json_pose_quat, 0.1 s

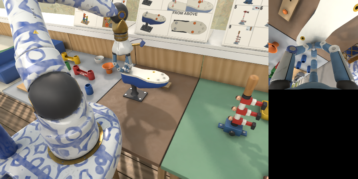R 465 83 164, 0 1 -100, -99 -16 0, 11, tips 0 -13 146, 14 6 146, -9 8 146. Base. Camera -114 -328 589, 67 42 -61, 49 -87 -7
{"arm": {"position": [0.465, 0.083, 0.164], "rotation": [0.004, -0.760, 0.650, 0.003], "gripper": 0.011, "thumb": [0.000, -0.013, 0.146], "index": [0.014, 0.006, 0.146], "middle": [-0.009, 0.008, 0.146]}, "base": [0.000, 0.000, 0.000]}

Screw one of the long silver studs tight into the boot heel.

{"arm": {"position": [0.466, 0.082, 0.165], "rotation": [0.004, -0.766, 0.643, 0.003], "gripper": 0.000, "thumb": [0.000, -0.005, 0.142], "index": [0.002, 0.002, 0.140], "middle": [-0.001, -0.001, 0.140]}}
